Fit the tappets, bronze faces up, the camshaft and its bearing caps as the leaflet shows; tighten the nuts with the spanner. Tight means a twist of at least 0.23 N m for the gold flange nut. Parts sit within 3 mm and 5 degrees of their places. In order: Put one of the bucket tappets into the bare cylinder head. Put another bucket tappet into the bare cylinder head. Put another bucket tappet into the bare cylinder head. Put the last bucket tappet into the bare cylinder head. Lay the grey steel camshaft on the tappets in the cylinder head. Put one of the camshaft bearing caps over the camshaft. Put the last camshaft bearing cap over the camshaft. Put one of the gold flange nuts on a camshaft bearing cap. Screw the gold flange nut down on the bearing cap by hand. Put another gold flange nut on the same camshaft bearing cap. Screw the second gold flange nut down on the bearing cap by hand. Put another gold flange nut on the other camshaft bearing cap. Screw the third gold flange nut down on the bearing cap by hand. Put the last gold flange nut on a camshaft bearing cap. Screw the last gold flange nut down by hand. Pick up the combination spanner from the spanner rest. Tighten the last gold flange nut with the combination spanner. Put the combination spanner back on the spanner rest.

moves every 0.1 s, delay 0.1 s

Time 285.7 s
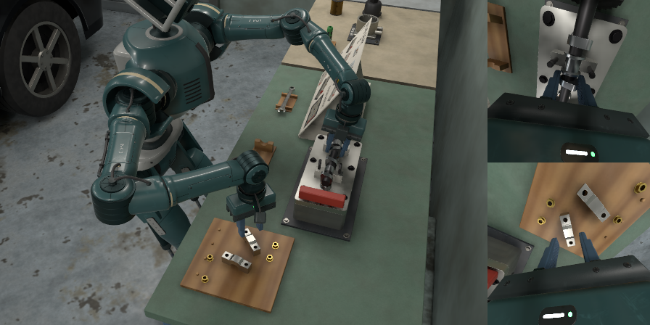C541 R505724449500600501410500456040e435665420 L565714515489599507594513468032e538647578

hold
hold
hold
hold
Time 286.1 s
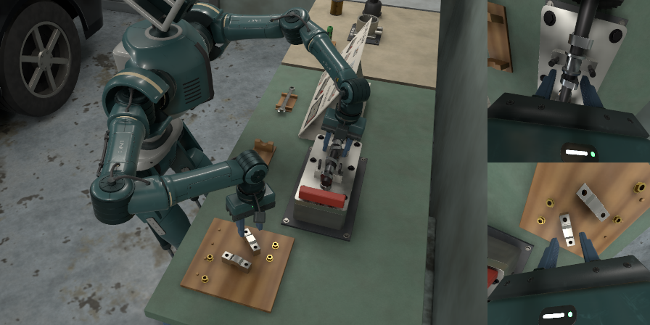C541 R504724449500600500410500456040e435665420 L564714515489599507594513468047e538647578

hold
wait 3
L501501500
hold
hold
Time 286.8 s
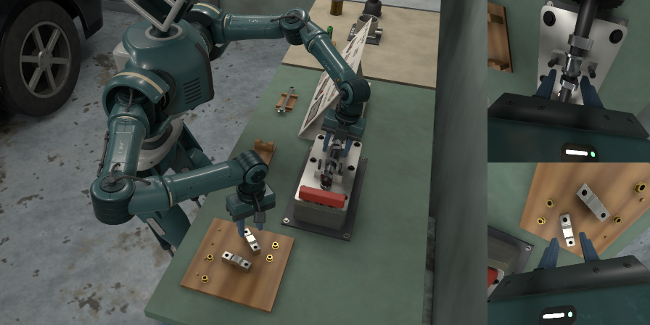C541 R504724449500600500410500456040e435665420 L564714515489599507594513468047e538647578

hold
L500494500
L500485499
L502469498
L502457499
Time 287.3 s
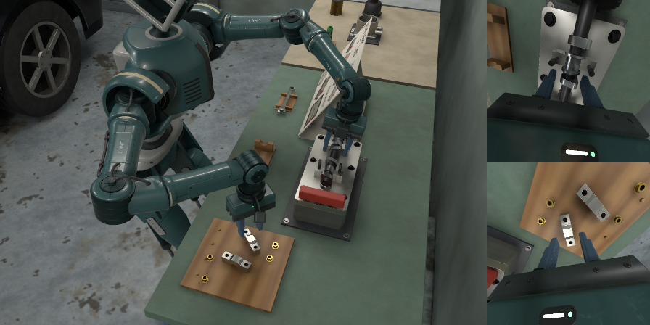C541 R504724449500600500410500456040e435665420 L565710515489599507594513468047e537645577

L488456508499500500500
L471464520499500499500
L458475531
L452484536499499498500e497468552
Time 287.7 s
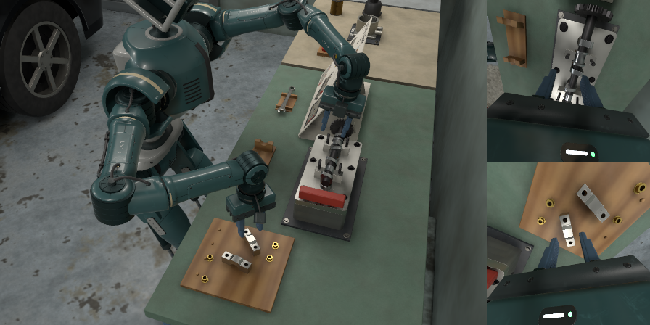C541 R504724449500600501410500456040e435665420 L555693522491599506594511468047e537632589

L453490542498499498500e494472555
L458491548
L468491555499500499500
L478492559499500499500
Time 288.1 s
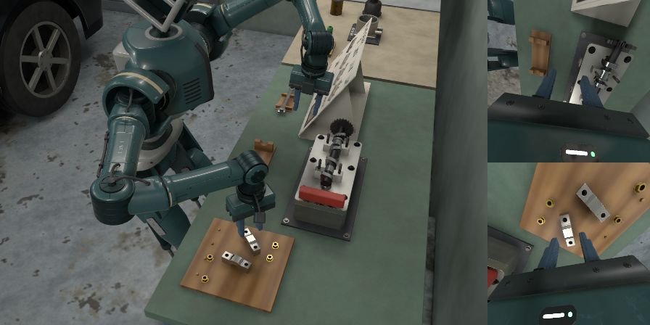C541 R504724449500600501410500456040e435665420 L539689538494600504594507468047e534623613

L486493563499500499500
R500501500500500500493 L492493564499500499500e481505567
R500506500 L495493565499500498500e476510567
R500513500499501500500 L495494564499499498500e472517565
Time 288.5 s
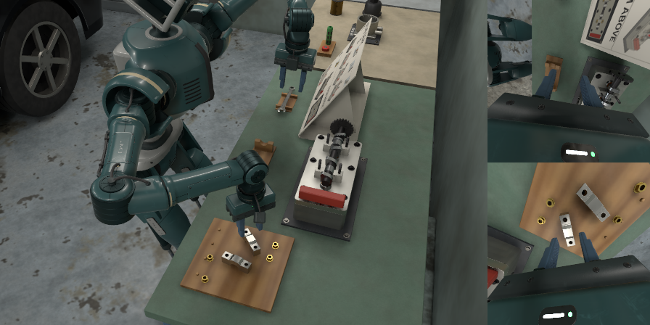C541 R504724449500600501410500456033e435665420 L534686564497600502595504468047e526625641

R500517500 L496495560e472524558
R501517500 L497496553500500499500e472526549
R501515500 L497497539
R500511500 L498498524
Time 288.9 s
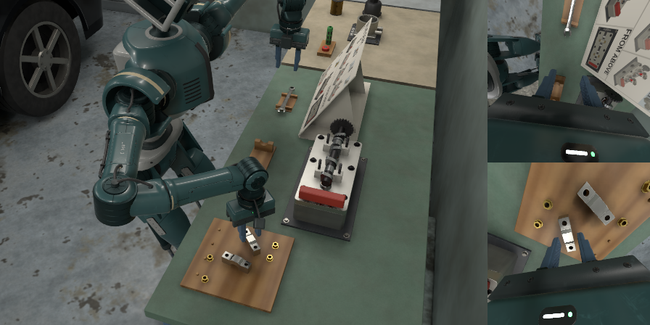C541 R505732449500600500410500457033e436666420 L532683588500600500595500468047e515635661

R500506500 L500499512
L500500504500500500500
hold
hold
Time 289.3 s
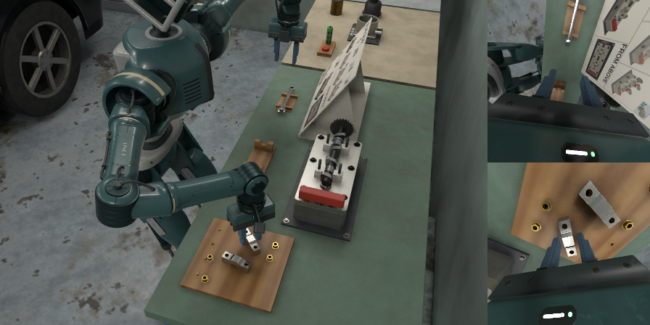C541 R505733449500600500410500457033e436667420 L532683591500600500595500468047e513637664

R500500500500500500476 L500500500
hold
hold
hold
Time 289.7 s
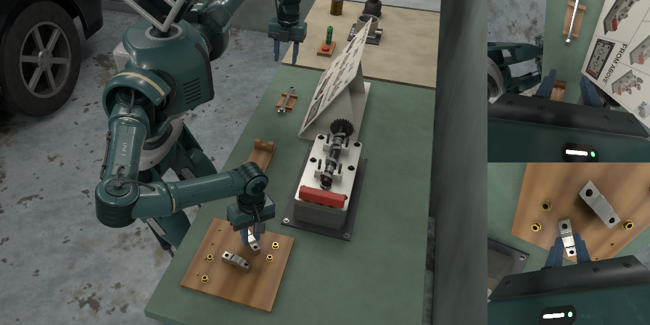C541 R505733449500600500410500457020e436667420 L532683591500600500595500468047e513637664

hold
hold
R500493500
R501483501
R505467506500498500500
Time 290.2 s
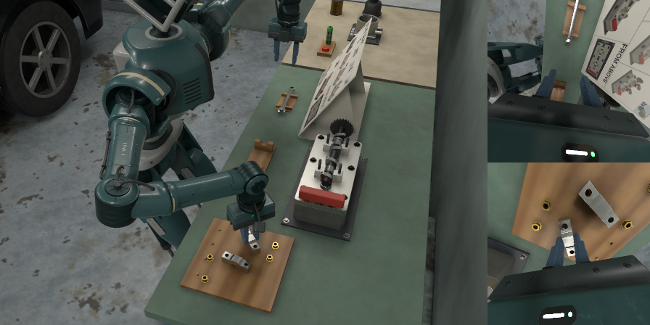C541 R505729450500600500410500457020e436666420 L532683591500600500595500468047e513637664

R511456512500496500500
R521452523500492500500
R529454532500489500500
R534457538500487500500e552481512
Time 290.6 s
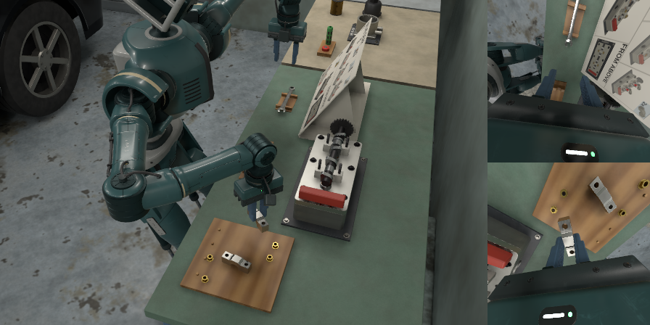C541 R512711458500600500415500448020e447662422 L532683591500600500595500468047e513637664

R536460539500487500500
R538467542500486500500
R540476546500486500500
R543486548500485500500
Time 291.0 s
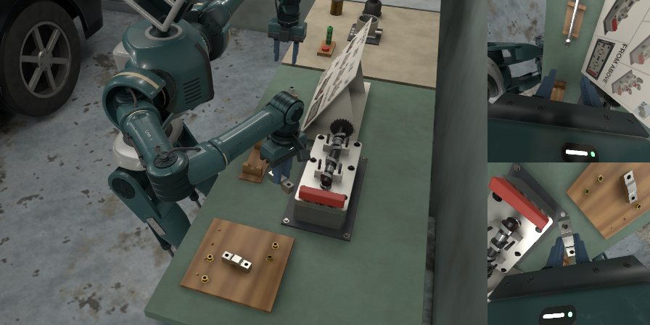C541 R528697476500600500427499432020e470654431 L532683591500600500595500468047e513637664

R544493550501484499500
R544499550501484499500
R544501550500484499500
R545502550500484499500
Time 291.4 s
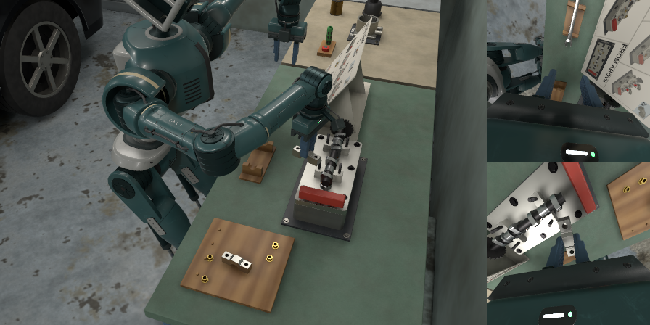C541 R548695500499600500447500415020e491653448 L532683591500600500595500468047e513637664

R545502549500484499500
R542502546500485499500
R537502541500487499500
R528501529500491498500
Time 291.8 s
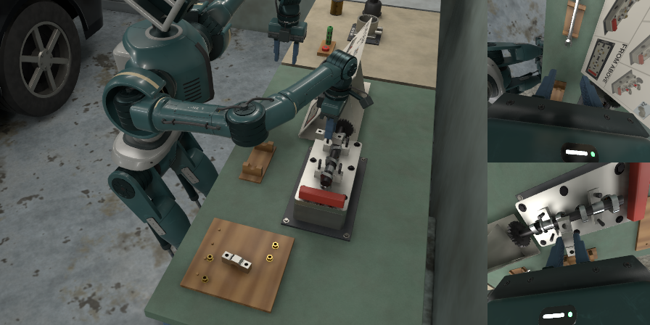C541 R563696517499600500464500407020e504652472 L532683591500600500595500468047e513637664

R518501517500494498500
R509500507
hold
R501500499
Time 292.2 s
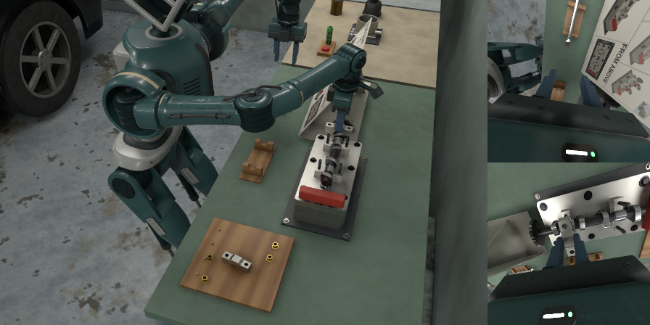C541 R568696522500600500469500405020e507652480 L532683591500600500595500468047e513637664

hold
hold
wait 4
R500503500
R500506501500501500500
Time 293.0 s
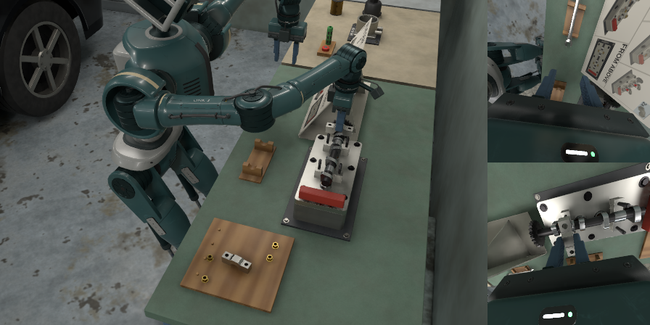C541 R568696522500600500469500405020e507652479 L532683591500600500595500468047e513637664

R500507501
R500506500
R500505500
R501505500
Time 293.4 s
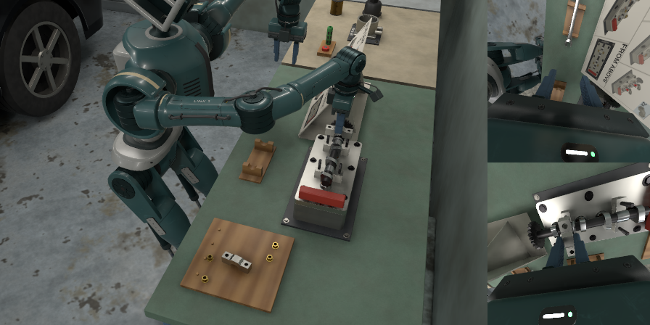C541 R568699522500600500468500405020e507654479 L532683591500600500595500468047e513637664

hold
R500501500
hold
hold
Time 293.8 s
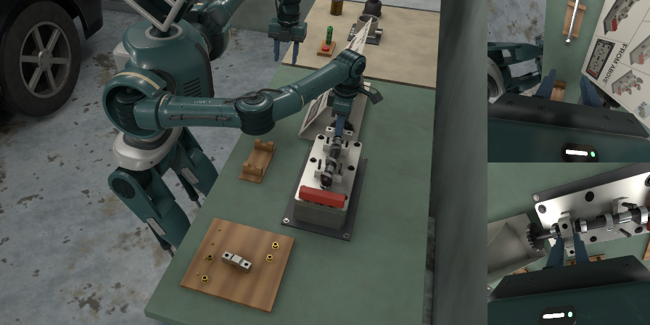C541 R568700522500600500468500405020e507654479 L532683591500600500595500468047e513637664

R500504500
R500509500
R500514500
R500515500
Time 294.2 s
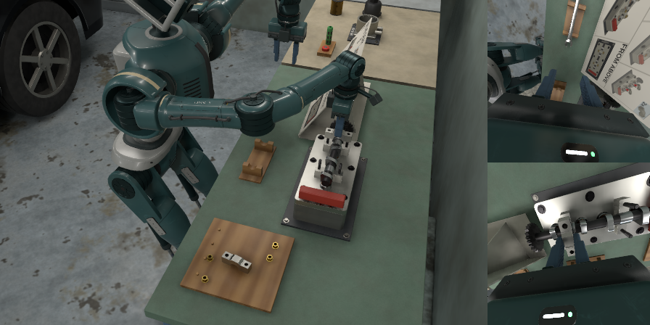C541 R568703522500600500468500405020e507656479 L532683591500600500595500468047e513637664

R500513500
R500509500
hold
hold
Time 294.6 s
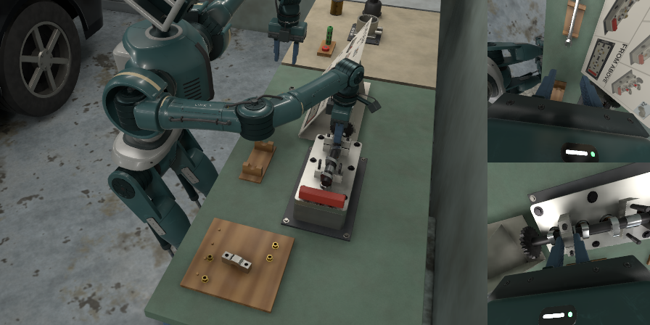C541 R568708522500600500468500405020e507658478 L532683591500600500595500468047e513637664

R500500500
hold
R500500500500500500510
R500500500500500500508
hold
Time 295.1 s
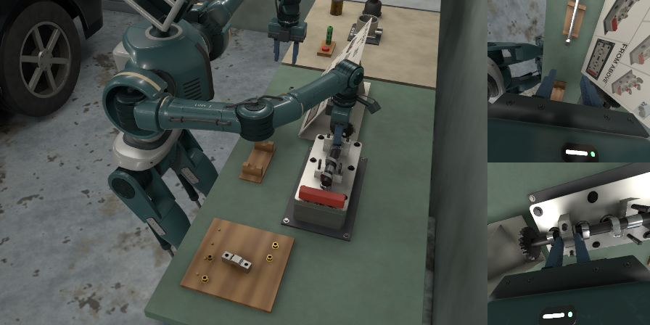C541 R568708522500600500468500405030e507658478 L532683591500600500595500468047e513637664

hold
hold
hold
hold
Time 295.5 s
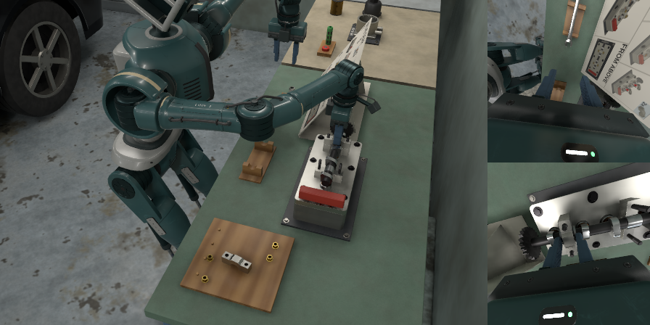C541 R568708522500600500468500405028e507658478 L532683591500600500595500468047e513637664

hold
R500493500
R498485498500500500513
R490478488
R479478475500501500500
